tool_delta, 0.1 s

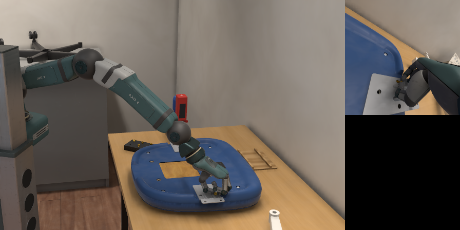R 156 722 1251, 6 100 -2, 94 -6 -35, 0, tips 18 34 106, 19 55 108, 7 43 71. Base. Camera 787, 1 34 94, 100 -3 0

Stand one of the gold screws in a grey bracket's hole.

R500500500t500501500i500499499m500500499
